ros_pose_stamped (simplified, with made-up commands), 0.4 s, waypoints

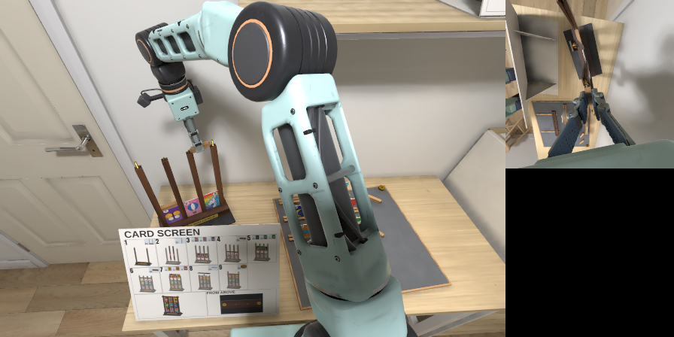R 556 262 366, 5 -12 -99, 93 38 0, 12. Base. Camera 0 130 830, 69 -4 -72, -5 -100 0
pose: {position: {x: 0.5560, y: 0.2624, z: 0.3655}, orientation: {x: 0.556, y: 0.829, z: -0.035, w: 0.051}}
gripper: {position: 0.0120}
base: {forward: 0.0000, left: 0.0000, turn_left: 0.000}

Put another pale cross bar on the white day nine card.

pose: {position: {x: 0.5569, y: 0.2603, z: 0.3556}, orientation: {x: 0.557, y: 0.830, z: -0.006, w: 0.014}}
gripper: {position: 0.0010}
base: {forward: 0.0000, left: 0.0002, turn_left: 0.001}
